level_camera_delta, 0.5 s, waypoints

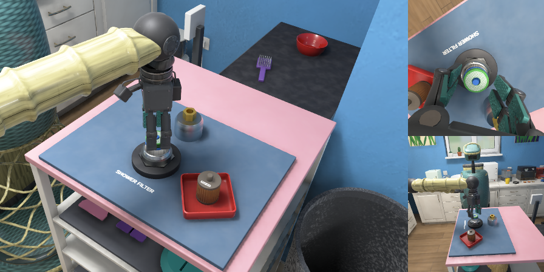R -59 569 647, 0 100 0, -21 0 98, 64. Camera 1531, 5 66 75, 100 -8 0

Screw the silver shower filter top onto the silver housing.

R546487569500500500529
